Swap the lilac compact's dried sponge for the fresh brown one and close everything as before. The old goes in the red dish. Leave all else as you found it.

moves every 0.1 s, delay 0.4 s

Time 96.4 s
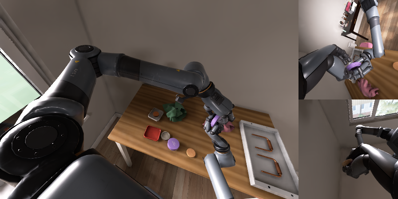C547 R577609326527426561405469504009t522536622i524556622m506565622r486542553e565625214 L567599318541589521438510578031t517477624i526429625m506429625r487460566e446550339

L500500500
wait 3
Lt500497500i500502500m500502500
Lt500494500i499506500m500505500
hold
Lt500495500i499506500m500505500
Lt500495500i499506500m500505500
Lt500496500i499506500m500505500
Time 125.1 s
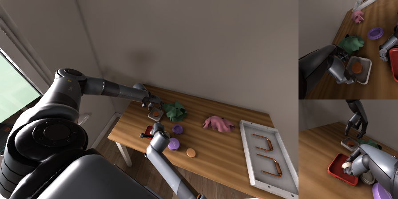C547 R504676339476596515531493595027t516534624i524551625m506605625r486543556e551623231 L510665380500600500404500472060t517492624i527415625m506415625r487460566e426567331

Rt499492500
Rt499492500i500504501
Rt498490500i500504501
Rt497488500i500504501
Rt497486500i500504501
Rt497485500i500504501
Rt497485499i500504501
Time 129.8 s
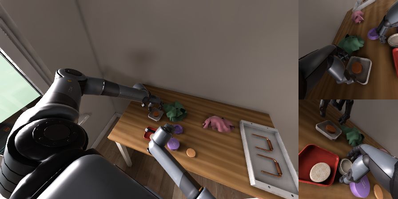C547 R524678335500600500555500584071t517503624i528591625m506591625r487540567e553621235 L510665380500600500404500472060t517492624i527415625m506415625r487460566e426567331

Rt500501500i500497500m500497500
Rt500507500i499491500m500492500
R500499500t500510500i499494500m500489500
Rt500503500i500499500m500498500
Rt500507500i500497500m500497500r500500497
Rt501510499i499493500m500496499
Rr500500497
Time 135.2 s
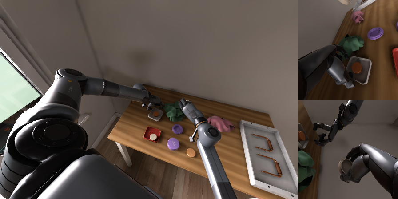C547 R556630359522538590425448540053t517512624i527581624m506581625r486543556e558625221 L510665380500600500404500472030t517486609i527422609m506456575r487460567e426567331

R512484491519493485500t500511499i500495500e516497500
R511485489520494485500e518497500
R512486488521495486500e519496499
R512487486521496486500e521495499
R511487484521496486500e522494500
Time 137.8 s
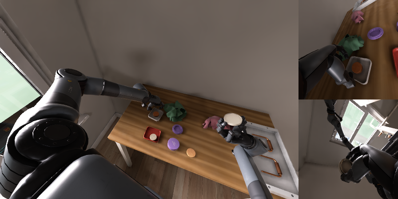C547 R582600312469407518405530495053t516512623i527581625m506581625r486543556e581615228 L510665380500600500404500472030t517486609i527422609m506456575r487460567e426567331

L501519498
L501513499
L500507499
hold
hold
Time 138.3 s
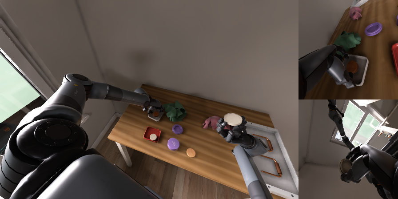C547 R582600312469407519405530495053t516512623i527581625m506581625r486543556e581615228 L511675379500600500404500472030t517486609i527422609m506456575r487460567e430574331

hold
Lt500496499i500505500
hold
hold
Lt500496499i500504499
Lt500500499i500501499
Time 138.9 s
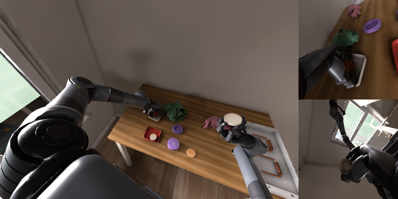C547 R582600313469407519405530495053t516512623i527581625m506581625r486543556e581615228 L511678379500600500404500471030t517486609i527422609m506456575r487460567e431575331

Lt500499499i500502499m500500499r500500498
Li500502500m500500497r500500497
Lt500499500
L500498500m500500497r500500497
L500493500t500498500i500502500m500500498
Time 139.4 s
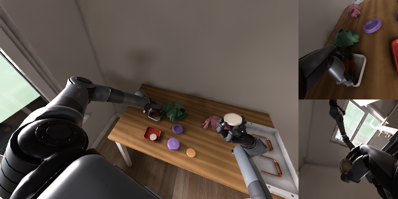C547 R582600313469407518405530495053t516512623i527581625m506581625r486543556e581615228 L511678379500600500404500471022t518481607i526428609m506456575r487460567e431575331

L502485499
L505475496500501500500t500498500e494484503
L512466490500503500500t500498500i500502500
L520460483500506500500
L528465475499510500500
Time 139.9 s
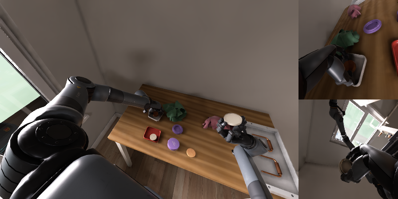C547 R582600312469407519405530495053t516512623i527581625m506581625r486543556e581615228 L511676379500600500404500471020t518480607i526430609m506456571r487459563e429573331

L536477469499515500500m500500501r500500501
L541489465500518500500
L543497464500519500500e527504508
L542506464499518500500m500500501r500500501e531508507
L540513466499516500500r500500501e535514505
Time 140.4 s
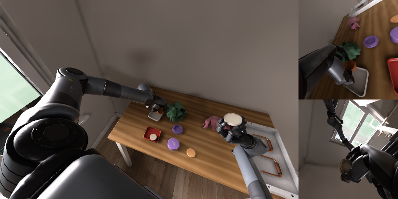C547 R582600313469407518405530495053t516512623i527581625m506581625r486543556e582615228 L521658370500600500401500483017t518478607i526432609m506456570r487459562e429565333

L532518472500512500500m500500501
L521519481500507500500r500500501
L510516490m500500501
L504508496
L501502499500500499500
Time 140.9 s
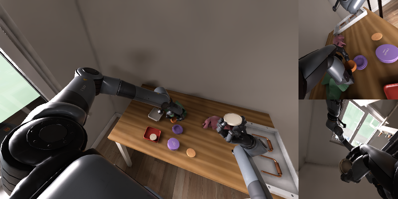C547 R582600313469407519405530495053t516512623i527581625m506581625r486543556e581615228 L543660351500600500401500515017t518478607i526432609m506456572r487459564e445571336

hold
hold
hold
L500510500
L500520500
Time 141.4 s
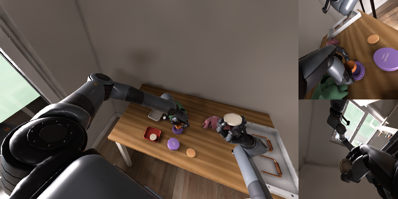C547 R582600313469407519405530495053t516512623i527581625m506581625r486543556e581615228 L547666347500600500402500519017t518478607i526432609m506456573r487459565e448574335

L500522500
L501518501
L501513500
L500509500
L500504500
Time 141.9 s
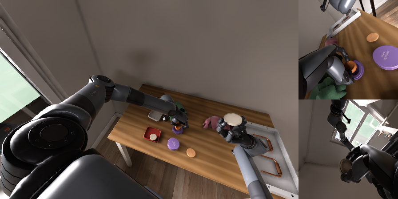C547 R582600313469407518405530495053t516512623i527581625m506581625r486543556e581615228 L547671347500600500402500519017t518478607i526432609m506456573r487459565e450578334

L500501500
hold
hold
Lr500500501
Lt499503500i500496500m500500501
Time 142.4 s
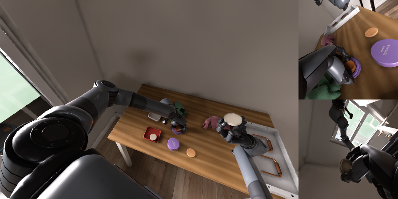C547 R582600313469407519405530495053t516512623i527581625m506581625r486543556e581615228 L548677348500600500402500519017t518478607i526432609m506456573r487459565e452581333

Lt500506500i501492500m500500502r500500502
Lt500507500i501491500
hold
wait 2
Lt500501500
L500495500
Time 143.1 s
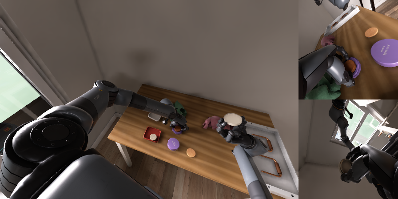C547 R582600313469407519405530495053t516512623i527581625m506581625r486543556e581615228 L548677348500600500402500519027t517484607i527424609m506456575r487460567e452581333

L500487500
L500482500
L500481499e495487505
L500486499
L500493500
L500498500
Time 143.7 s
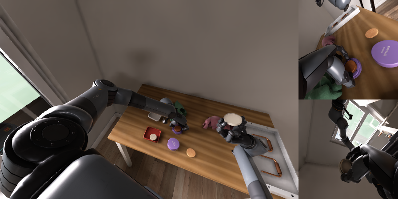C547 R582600313469407519405530495053t516512623i527581625m506581625r486543556e581615228 L548673348500600500402500519029t517485608i527423609m506456575r487459567e450578334

hold
hold
hold
Lt500501501i500499502m500500501
Lt500504507i500493509m500499511
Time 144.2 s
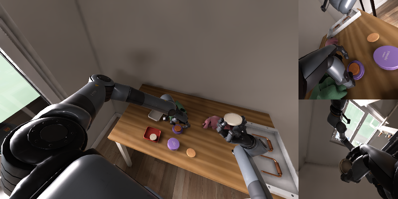C547 R582600313469407519405530495053t516512623i527581625m506581625r486543556e581615228 L548668348500600500402500519029t517485608i527423609m506456575r487459567e449575335

Lt499513514i501482515m500486534
Lt499523514i502477513m500456547
Lt500524507i501482506m500442538
Lm500451518
Li500496499m500472502
Lm500489499
hold
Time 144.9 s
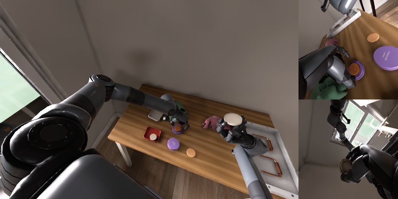C547 R582600313469407519405530495053t516512623i527581625m506581625r486543556e581615228 L548668348500600500402500519068t516502623i528400625m506434617r487459567e449575335

hold
hold
hold
hold
hold
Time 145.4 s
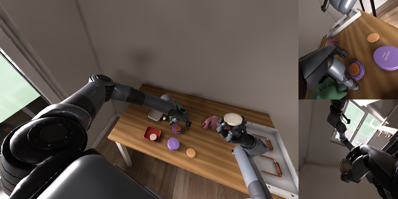C547 R582600313469407518405530495053t516512623i527581625m506581625r486543556e581615228 L548668348500600500402500519096t517513622i529395624m506393625r487459567e449575335

L500488500500502500500t500491502i500502501m500502500
L500475499500504499500t500488502i499508501m500508500
L499460499500508497500i499512501m500512500
L499451497500512495500t500493500i499512500m500512500
L499446495500515494500t500495500i500503500m500505500e486478503
L499446493499516494500i500503500m500505500
L499446492499517495500t500491501i500504500m500504500r500500499
L499447491499517495500t500499500i500501500m500502500r500501500
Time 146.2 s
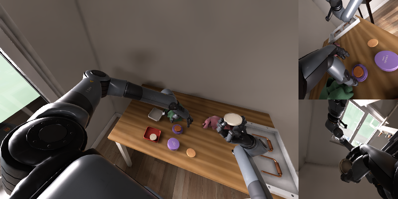C547 R582600313469407518405530495053t516512623i527581625m506581625r486543556e581615228 L547653347505600500405504530079t517501624i528407625m506404625r487459567e444569336

L500446491499516494500t500494500i500501500m500502500r500500499e495485501
L501446490499517494500t500503500i500499500m500500499r500500501e497486501
L505448487500518494500m500500499e503487502
L511450484500518494500m500499500
L520455480499518494500
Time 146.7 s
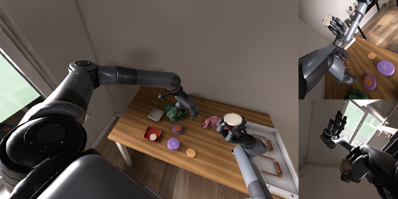C547 R582600313469407518405530495053t516512623i527581625m506581625r486543556e581615228 L547624342515599497419514557069t517495624i528409625m506409625r487460566e438560337

L527461477499519493500
L534470474499518494500
L538476472499516494500e543499502
L540480471500515494500e544498499
L538483472500514495500e544499496
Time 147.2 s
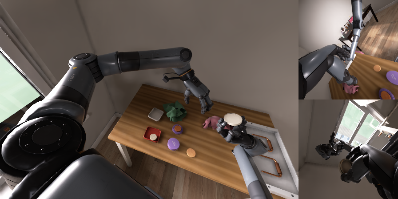C547 R582600313469407518405530495053t516512623i527581625m506581625r486543556e582615228 L555598333525596491445522581072t517497624i528410625m506408624r487460567e446556339

L530487477500511496500e537500495
L521491485500508497500e526499495
L511495493500504498500e513499497
L503498498e505500499
hold
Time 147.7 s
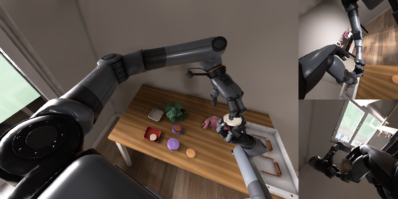C547 R582600313469407518405530495053t516512623i527581625m506581625r486543556e581615228 L574588318530594483471526592072t517497624i528410625m506408625r487460567e469556338

L499499500
hold
hold
L502508497
L503515495499501500500
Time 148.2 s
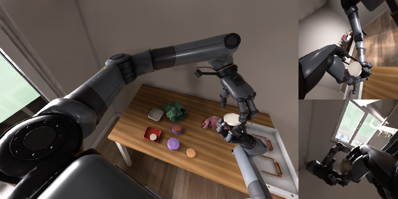C547 R582600313469407519405530495053t516512623i527581625m506581625r486543556e582615228 L577587316531593482475527593072t517497624i528410625m506408625r487460567e473556337

L503516495
L503512496
L503510497
L503508498
L502505499e500498500
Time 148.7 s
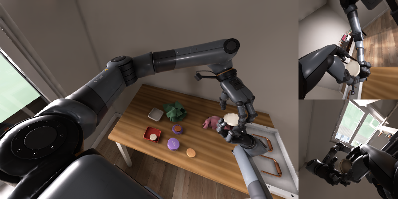C547 R582600313469407519405530495053t516512623i527581625m506581625r486543556e581615228 L578591314530593480475528593072t517497624i528410625m506408625r487460567e474558336

Le499499500
L500500500
hold
hold
hold
